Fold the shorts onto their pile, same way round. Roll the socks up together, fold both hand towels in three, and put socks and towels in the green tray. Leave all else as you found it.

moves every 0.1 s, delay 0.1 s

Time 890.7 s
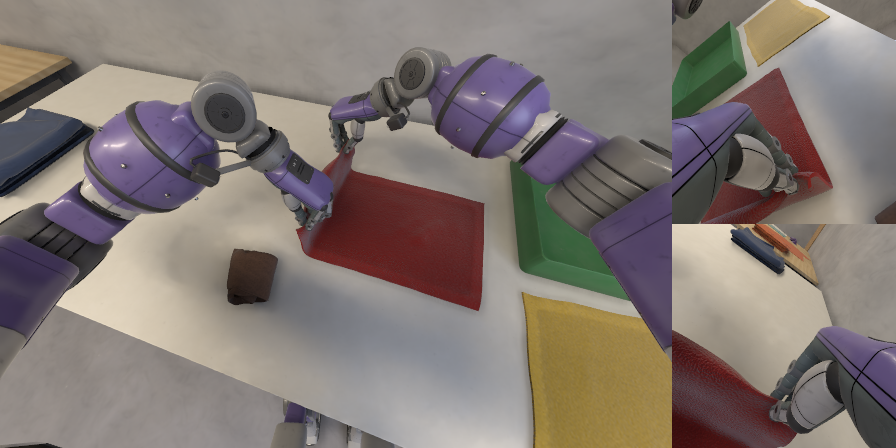C558 R504598359487599507411485543000t515535624i521551626m504549626r487547622e577555290 L488598308489599503403489522000t515461626i522447626m503446627r487453622e410573280 E505558

R529498491501500504500 L529497491500500504500
R529499491502500504500 L529499490500500504500
R529499491502500504500 L529499491501500503500
R529500490502500504500 L528500491501500503500
R528502491502499504500 L528502491501500504500
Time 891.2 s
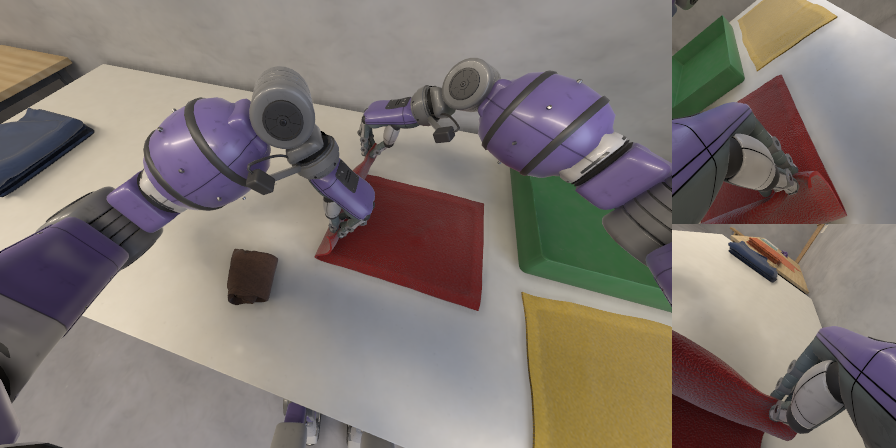C558 R521597354479597511413477543000t515535624i521551626m504549626r487547622e594558279 L504597303482598504404482522000t515461626i522447626m503446627r487453622e426575289 E505558

R528505491501499504500 L528505491501500504500
R528510491501500504500 L528509491501500503500
R527514491502500504500 L526514491501500503500
R525517492502500505500 L524517492501500503500
R522518493502500505500e510509483 L522518493501500504500
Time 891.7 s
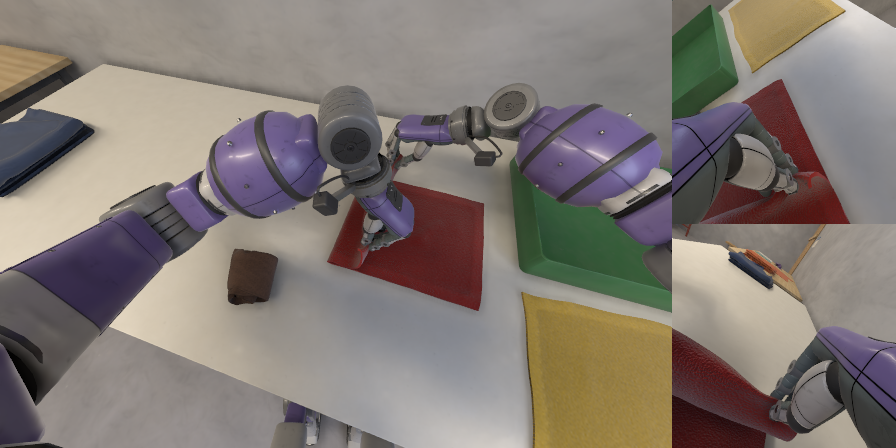C558 R535603349471595514415468541000t515536624i521551626m504549626r487547622e602563269 L518603298475597506406475522000t515461626i522447626m503446627r487453622e441577292 E505558

R520521494502500504500 L519520494501500504500
R518522494502500504500 L517521494501500504500
R515523495502500504500 L515523495501500503500
R513523496502500504500 L513523496501500503500
R508520497502500503500 L509519497501500503500
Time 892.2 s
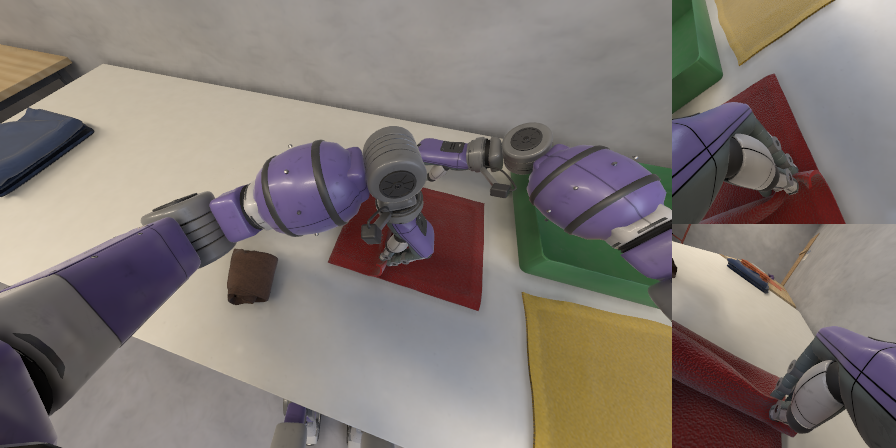C558 R543612346465592517417461540000t515536624i521551626m504549626r487547622e604568263 L526613296469595507408468521000t515461626i522447626m503446627r487453622e449579291 E505558

R506516498501500502500 L506515498
R503509499 L503508499
R501503500500500501500
hold
hold
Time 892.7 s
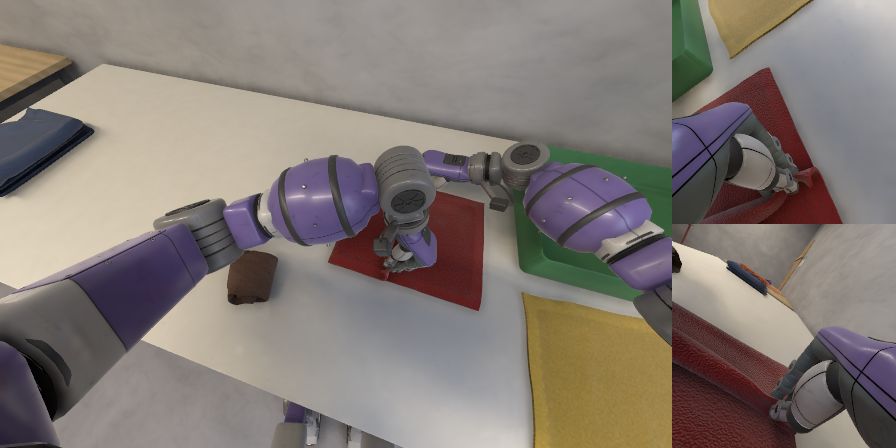C558 R545618346462591518418458539000t515536624i521551626m504549626r487547622e602572260 L528618295467594508408466521000t515460626i522447626m503446627r487453622e452581290 E505558

R497500501 L499501500
R495500501 L498501500
R492501502 L497501500
R491501502 L497501500
R492501502 L498501500
